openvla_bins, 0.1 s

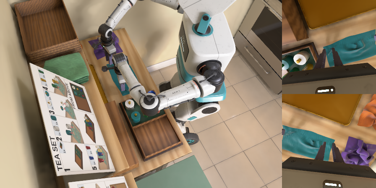R -205 -215 1456, -3 51 86, -56 -72 41, 26. L -114 -44 1362, -2 50 87, -27 -84 48, 26. Base. Camera 1230, 3 -49 -87

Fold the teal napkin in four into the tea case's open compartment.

125 131 132 130 132 135 53 127 132 132 129 123 122 52 128 128 128
